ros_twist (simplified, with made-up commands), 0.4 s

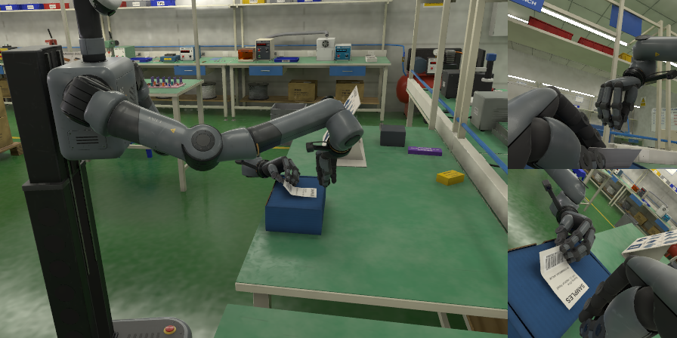R 680 -104 938, 0 9 -100, -6 99 8, 0, tips 16 40 123, 24 51 125, 6 50 124, -13 52 121. L 588 27 892, 20 -93 -31, -74 6 -67, 0, tips 17 -39 124, 24 -51 124, 6 -53 123, -13 -51 121. Base. Camera 433 -1248 1413, 4 94 -35, 100 -5 -2

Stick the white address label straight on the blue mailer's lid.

right_twist: {linear: {x: -0.024, y: 0.087, z: -0.039}, angular: {x: 0.00, y: 0.00, z: 0.00}}
right_gripper: {position: 0.000}
right_thumb: {thumb_x: 0.000, thumb_y: 0.000, thumb_z: 0.000}
right_index: {index_x: 0.000, index_y: 0.000, index_z: 0.000}
right_middle: {middle_x: 0.000, middle_y: 0.000, middle_z: 0.000}
right_ring: {ring_x: 0.000, ring_y: 0.000, ring_z: 0.000}
left_twist: {linear: {x: 0.000, y: 0.000, z: 0.000}, angular: {x: 0.00, y: 0.00, z: 0.00}}
left_gripper: {position: 0.000}
left_thumb: {thumb_x: 0.000, thumb_y: 0.000, thumb_z: 0.000}
left_index: {index_x: 0.000, index_y: 0.000, index_z: 0.000}
left_middle: {middle_x: 0.000, middle_y: 0.000, middle_z: 0.000}
left_ring: {ring_x: 0.000, ring_y: 0.000, ring_z: 0.000}
cmd_vel: {linear: {x: 0.000, y: 0.000}, angular: {z: 0.000}}
